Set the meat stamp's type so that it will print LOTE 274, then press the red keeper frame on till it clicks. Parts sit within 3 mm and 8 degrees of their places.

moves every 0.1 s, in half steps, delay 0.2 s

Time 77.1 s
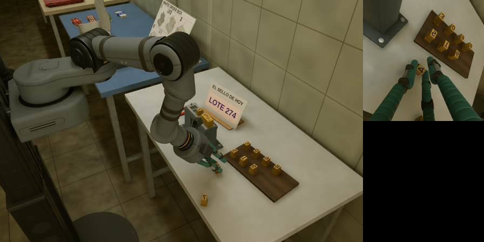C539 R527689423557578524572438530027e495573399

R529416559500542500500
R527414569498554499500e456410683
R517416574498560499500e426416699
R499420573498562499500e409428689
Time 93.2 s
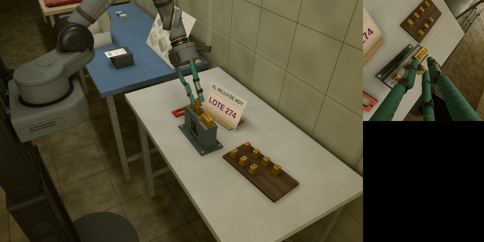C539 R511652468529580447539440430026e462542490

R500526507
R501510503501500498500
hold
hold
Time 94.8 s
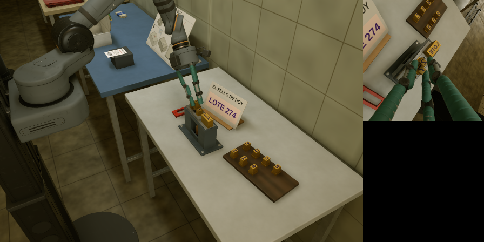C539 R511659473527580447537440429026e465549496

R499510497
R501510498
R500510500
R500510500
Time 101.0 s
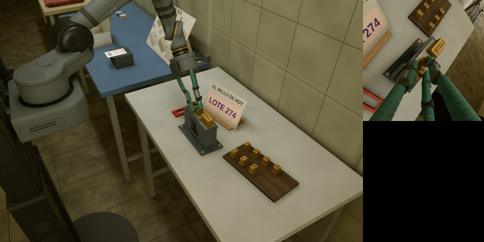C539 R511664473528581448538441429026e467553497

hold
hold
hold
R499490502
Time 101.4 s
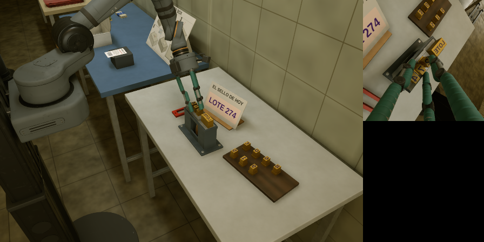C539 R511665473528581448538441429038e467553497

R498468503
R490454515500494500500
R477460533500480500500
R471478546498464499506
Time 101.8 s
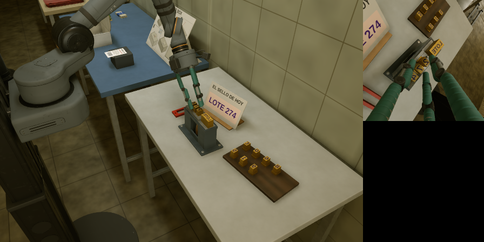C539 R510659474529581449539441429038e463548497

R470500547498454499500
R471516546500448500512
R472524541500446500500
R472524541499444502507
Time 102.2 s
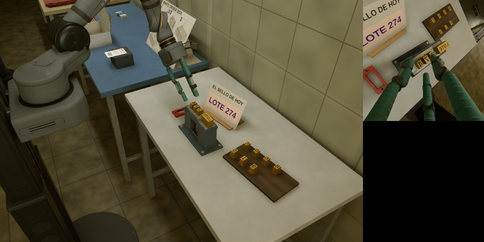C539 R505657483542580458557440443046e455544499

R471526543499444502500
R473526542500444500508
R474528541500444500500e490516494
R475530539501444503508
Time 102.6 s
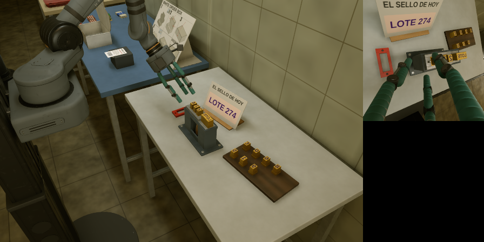C539 R498663492555580478575441471057e449545502

R478534538501444503500
R481536538502444501500
R484540537502444501500
R488542535500446500500e527544460
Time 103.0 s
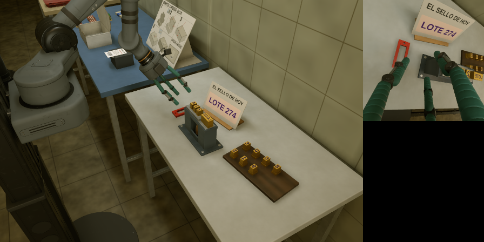C539 R493669500559581502581441503067e450549500

R495546530500448500500
R500544526500458500500
R512544522500476500500
R518536516
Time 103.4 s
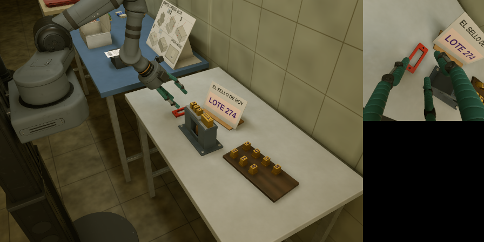C539 R490679507553581523574442533067e457559494

R507518507
R500502500502498501500
R501498498
R504500498500500500500
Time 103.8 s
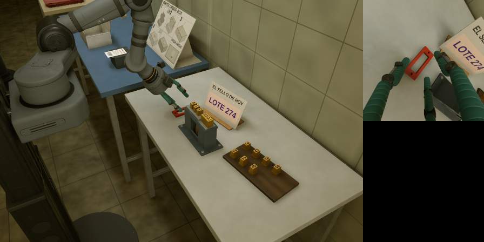C539 R492685511552581527572442538067e462566494

R506506502
R514518504
R522530507500498500500
R525536509
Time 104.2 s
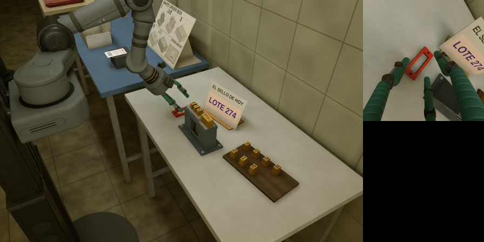C539 R494686511551581528571442539067e463568494

R521534511500498500492
R515526510500500500500
R510516506
hold
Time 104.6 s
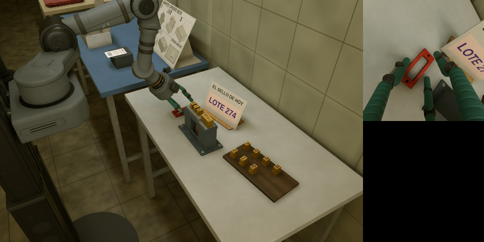C539 R498693512551581528571442540063e466573494

hold
hold
hold
R503504502501500498490
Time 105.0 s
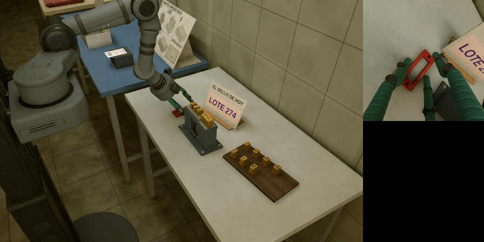C539 R498694513551582528571442539059e466575495

hold
hold
R504504500500500500500
hold
hold
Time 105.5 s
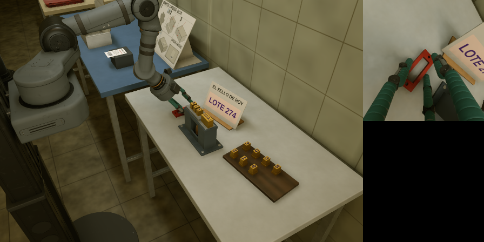C539 R499694513551581528571442539051e467575495

R501494498500500500460
R501476498500500500460
R503452495500506500460
R502432489500518500500
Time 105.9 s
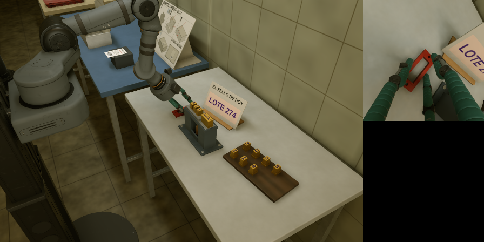C539 R499694513551581528571442540050e467575495

R503422483500532500500
R506426480498546499500
R508430476498558499500
R508432472498562499500
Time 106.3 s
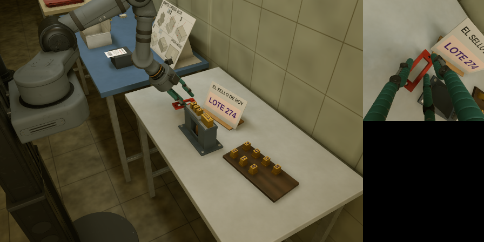C539 R500681510554581522576442530049e461561495

R510436466500562500500
R510440461500562500500
R513444456500562500500
R516448451500562500500
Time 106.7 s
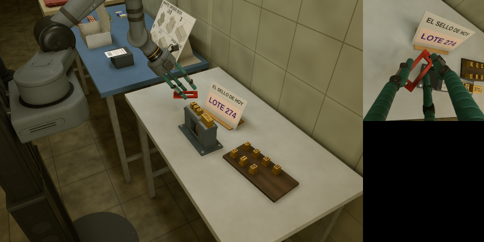C539 R502666504558581497581442496049e448548500

R518456445500562500500
R518464441498562499500
R519470436499560502500
R520478435499560502500
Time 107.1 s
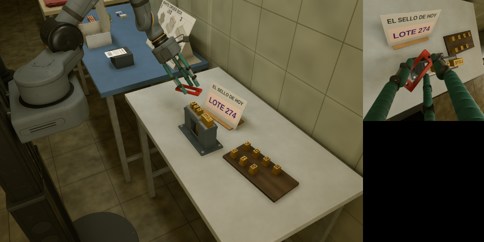C539 R505654493551581472571442460049e447541499

R520494435499556502500
R518516438500546500500
R516532451500532500500
R508538472
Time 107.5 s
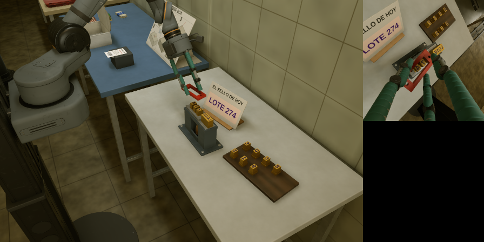C539 R509650480534582453548442434049e455541496

R502532489
R500516500
hold
hold
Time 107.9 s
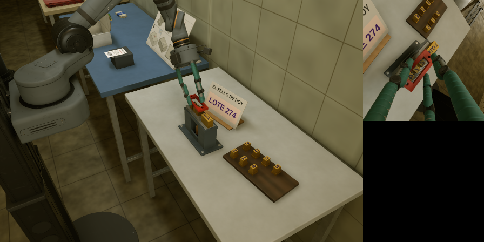C539 R511657473527581448538442428049e463547495

hold
R500500500500502500500
hold
hold
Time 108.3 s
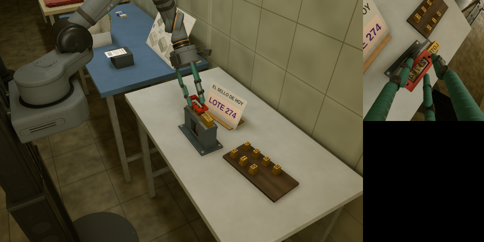C539 R511657473527581449538442428049e463548495

hold
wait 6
R498502499498498499500
R498506499497496498500
R498508499
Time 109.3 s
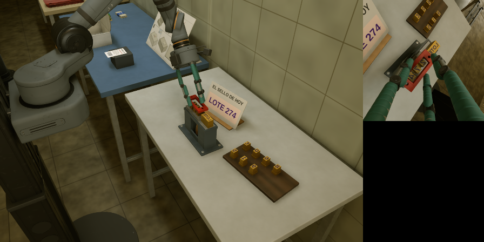C539 R511657473527581448537442428049e463548495

R498510499
R501512498
R501514498
R500508500
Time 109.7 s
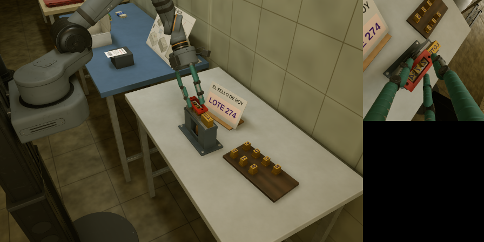C539 R511659473528580448538441429049e463549496

hold
hold
R500500500
hold
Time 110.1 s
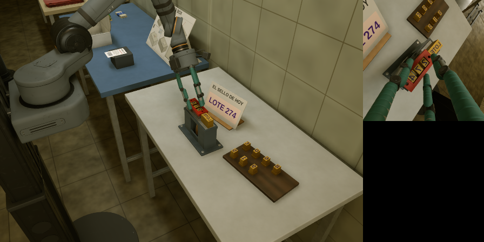C539 R511661473528580448538441429049e464550496

hold
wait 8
R500506500
R500510500
R500514500
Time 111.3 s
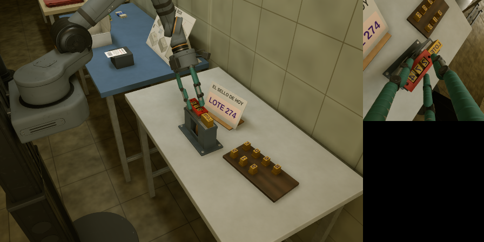C539 R511661473528580448538441429049e464550496

R500514500
R500514500
R500514500
R500514500
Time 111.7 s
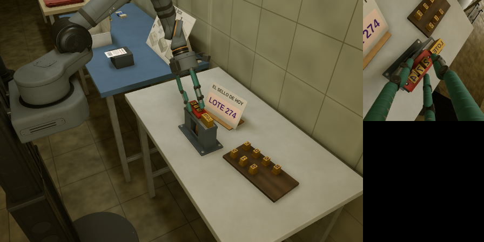C539 R511664473528580448538441429049e465552497

R500520500
R500522500
R500524500
hold
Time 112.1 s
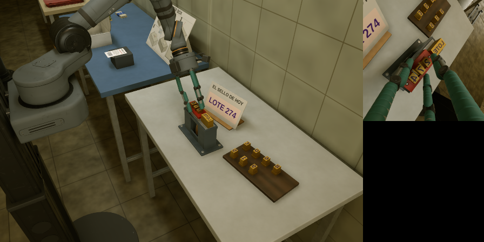C539 R511664473528580447538440430049e466553497

hold
R498516499
R498508499
R498500499
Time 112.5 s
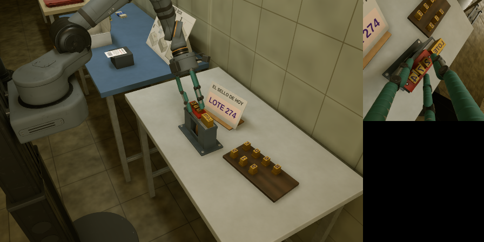C539 R511664473528580447538440430049e466554498

R498494499
hold
hold
R500494500
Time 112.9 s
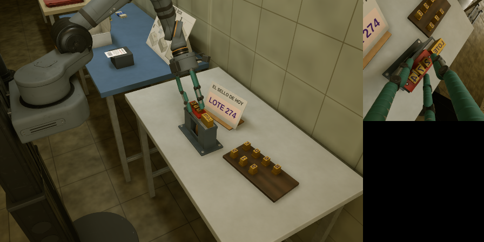C539 R511664473528580448538441429049e465553497

hold
hold
R500496500
R500500500498500499513
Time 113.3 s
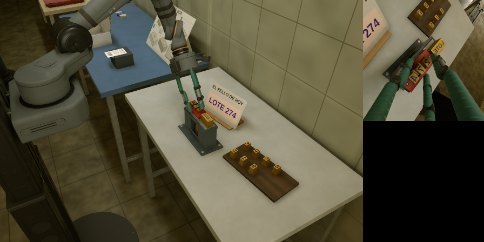C539 R511664473528581448538441429049e465552497

hold
hold
R497502501
hold
R500488500
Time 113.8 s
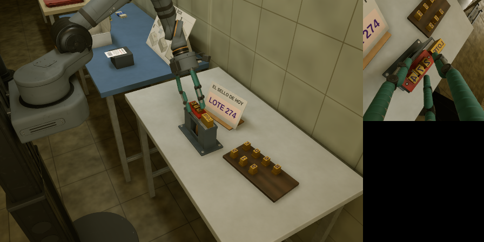C539 R511664473528580447538440429061e465553497

R499466502500500500510
R497446505
R494432510500500500520
R489428517
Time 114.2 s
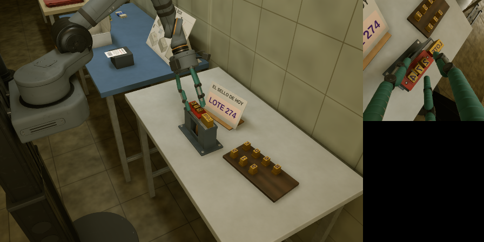C539 R511659473528580448538440429065e463548496

R485430524499500502517
R484440525
R487454525
R491474518
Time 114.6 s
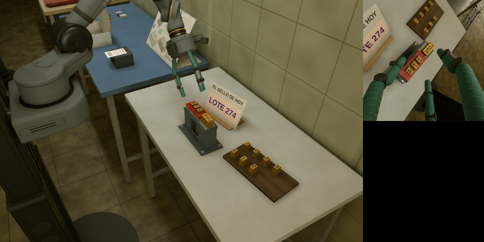C539 R509646476529580448538441429086e456540494

R497490508
hold
hold
hold
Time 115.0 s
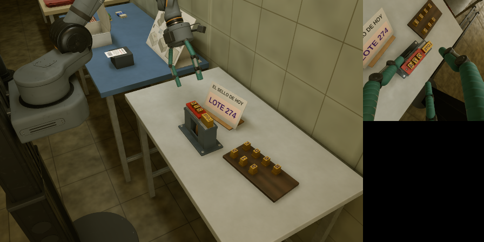C539 R507639480528580448538440429094e452537495

hold
hold
hold
hold
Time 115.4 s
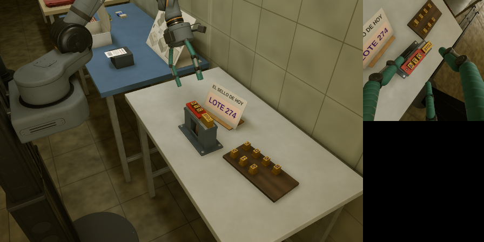C539 R507639480528580447538440429094e453538495

hold
hold
hold
hold
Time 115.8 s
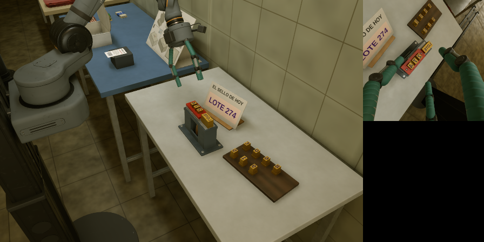C539 R507639480528580447538440429094e453538495

done
